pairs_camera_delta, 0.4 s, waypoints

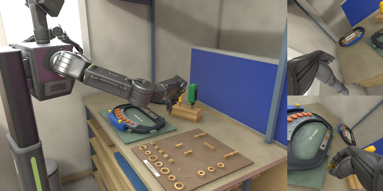R 146 82 1254, 1 96 29, -17 -29 94, 11, tips 13 26 104, 20 49 105, 5 51 105, -9 35 47, -18 35 43. L -471 -279 1548, 3 94 33, -75 24 -62, 81, tips 13 10 103, 18 -89 104, 3 -90 105, -11 -90 102, -24 -88 86. Base. Camera 609, -2 -94 -33

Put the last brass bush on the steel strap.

R: position x=-71 y=-7 z=+90 rotation rx=-9.6 ry=-8.0 rz=+1.5 grip=-11 thumb thumb_x=+0 thumb_y=+9 thumb_z=-2 index index_x=-1 index_y=-4 index_z=-2 middle middle_x=+0 middle_y=-4 middle_z=-1 ring ring_x=+0 ring_y=+0 ring_z=+0 little little_x=+0 little_y=+0 little_z=+0 | L: position x=+0 y=+0 z=+0 | base forward=+0 left=+0 turn_left=+0.0
